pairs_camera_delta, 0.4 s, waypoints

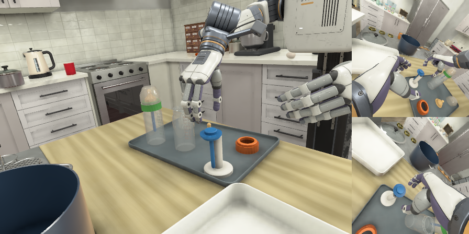R 72 -14 548, 12 93 35, -69 33 -64, 64, tips 15 7 124, 24 86 125, 6 86 125, -10 40 66, -21 39 60. L 235 -45 453, -57 25 78, 72 -30 62, 84, tips 15 3 124, 21 -96 125, 4 -96 125, -12 -97 122, -28 -98 106. Camera 337, -10 -94 -33

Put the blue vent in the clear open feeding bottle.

R: position x=+4 y=+17 z=-22 rotation rx=-0.4 ry=+0.0 rz=+0.0 grip=-1 thumb thumb_x=+0 thumb_y=-1 thumb_z=+0 index index_x=+0 index_y=+0 index_z=+0 middle middle_x=+0 middle_y=+0 middle_z=+0 ring ring_x=+0 ring_y=+1 ring_z=+0 little little_x=+0 little_y=+0 little_z=+0 | L: position x=+0 y=+0 z=+0 rotation rx=+0.0 ry=+0.0 rz=-0.1 thumb thumb_x=+0 thumb_y=+0 thumb_z=+0 index index_x=+0 index_y=-1 index_z=+0 middle middle_x=+0 middle_y=+0 middle_z=+0 ring ring_x=+0 ring_y=+0 ring_z=+0 little little_x=+0 little_y=+0 little_z=+0
